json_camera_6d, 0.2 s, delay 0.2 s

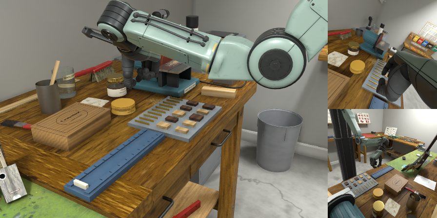R -79 -72 913, -10 80 59, 51 -46 72, 2, tips 23 41 129, 24 71 130, 8 52 90, -13 48 80. Base. Camera 463, -2 -91 -41
{"arm": {"position": [-0.079, -0.072, 0.913], "rotation": [-0.854, -0.373, 0.363, 0.511, -0.464, 0.724], "gripper": 0.002, "thumb": [0.023, 0.041, 0.129], "index": [0.024, 0.071, 0.130], "middle": [0.008, 0.052, 0.090], "ring": [-0.013, 0.048, 0.080]}, "base": [0.000, 0.000, 0.000]}

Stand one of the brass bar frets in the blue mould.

{"arm": {"position": [-0.074, -0.041, 0.945], "rotation": [-0.772, -0.441, 0.458, 0.629, -0.424, 0.652], "gripper": 0.002, "thumb": [0.023, 0.041, 0.129], "index": [0.024, 0.071, 0.130], "middle": [0.008, 0.052, 0.090], "ring": [-0.013, 0.049, 0.080]}, "base": [0.000, 0.000, 0.001]}
